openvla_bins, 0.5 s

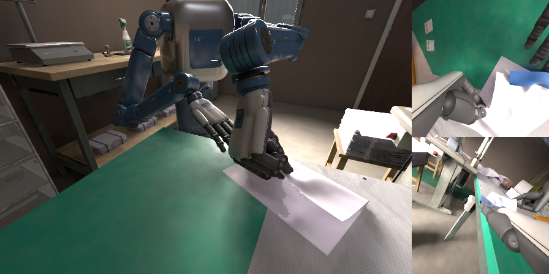R 48 36 749, 11 92 39, 67 22 -71, 43, tips 79 147 106, 38 204 137, 6 220 143, -25 206 139, -57 174 121. L 173 78 432, 73 64 24, 64 -76 11, 0, tips 17 -57 177, 24 -73 178, 9 -64 89, -14 -61 80, -31 -59 72. Camera 1062, 0 -87 -49

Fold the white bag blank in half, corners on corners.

117 132 121 128 128 128 77 128 128 128 128 128 128 128 126 129 128 128 128 128 128 128 128 128 128 128 135 131 0 128 128 128 128 128 128 128 128 128 128 128 128 128 128 128
